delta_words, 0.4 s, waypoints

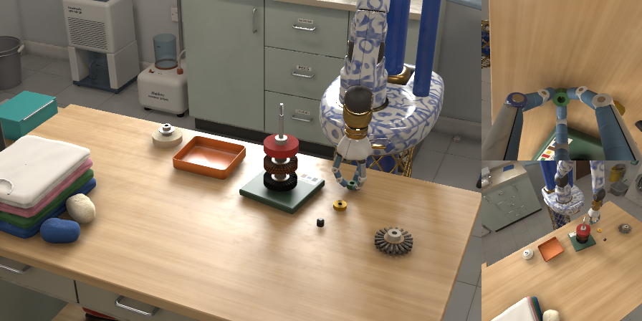R 282 1081 1672, 0 100 1, -60 0 -80, 22, tips 0 -20 146, 16 9 146, -16 9 147. Base. Camera 1105, -1 52 86, 100 2 0

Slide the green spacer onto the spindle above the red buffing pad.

R left 38 up 141 near 2 close 14t500508496i489495494m511494494 B500500500
